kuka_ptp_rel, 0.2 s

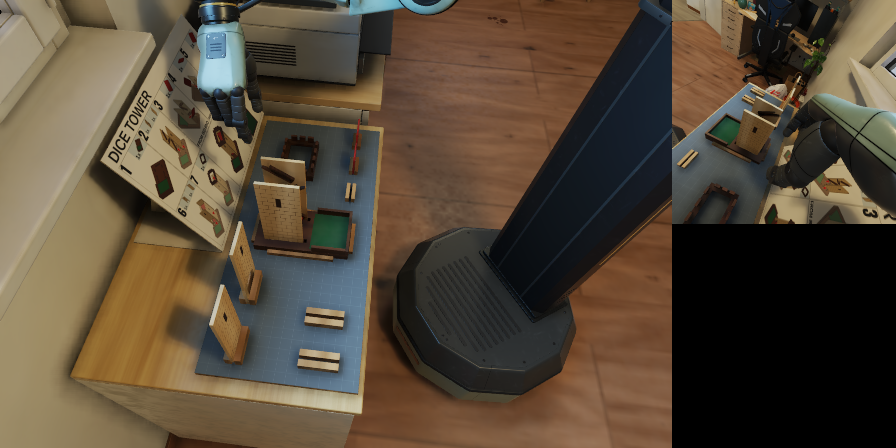R joints 42 47 44 37 -104 -90, 594 -305 962, -15 11 -98, 55 84 1, 40, tips 20 16 149, 19 96 150, 8 52 90, -13 48 80. Torso joints 749. Base. Camera 735 295 1527, -26 -49 -83, -90 44 3

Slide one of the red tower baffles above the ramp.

PTP_REL {A1 2.81, A2 -4.52, A3 5.67, A4 -0.52, A5 -3.00, A6 -1.85}
